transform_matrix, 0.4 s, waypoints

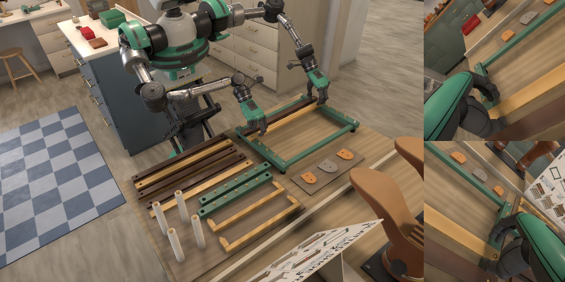R 527 72 86, 1 -1 -100, 100 1 1, 37, tips 15 20 125, 23 72 126, 6 72 125, -10 41 60, -22 39 55. L 525 408 87, 0 0 -100, -100 -1 0, 36, tips 14 -21 124, 24 -72 125, 7 -72 125, -10 -41 60, -22 -41 54. Base. Camera 1264 -509 839, -68 34 -65, 52 85 -11
right matrix: -0.007 1.000 0.006 0.527 1.000 0.007 -0.005 0.072 -0.005 0.006 -1.000 0.086; gripper: 0.037; thumb: 0.015 0.020 0.125; index: 0.023 0.072 0.126; middle: 0.006 0.072 0.125; ring: -0.010 0.041 0.060; little: -0.022 0.039 0.055
left matrix: 0.006 -1.000 0.004 0.525 -1.000 -0.006 -0.002 0.408 0.002 -0.004 -1.000 0.087; gripper: 0.036; thumb: 0.014 -0.021 0.124; index: 0.024 -0.072 0.125; middle: 0.007 -0.072 0.125; ring: -0.010 -0.041 0.060; little: -0.022 -0.041 0.054
base: 0.000 0.000 0.000

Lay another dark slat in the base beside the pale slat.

right matrix: -0.006 1.000 0.005 0.521 1.000 0.006 -0.005 -0.074 -0.005 0.005 -1.000 0.093; gripper: 0.038; thumb: 0.015 0.021 0.125; index: 0.023 0.073 0.125; ring: -0.010 0.040 0.066; little: -0.021 0.039 0.059
left matrix: 0.006 -1.000 0.001 0.521 -1.000 -0.006 -0.001 0.261 0.001 -0.001 -1.000 0.099; gripper: 0.037; thumb: 0.015 -0.021 0.124; index: 0.024 -0.073 0.125; middle: 0.007 -0.073 0.125; ring: -0.010 -0.040 0.065; little: -0.021 -0.039 0.060
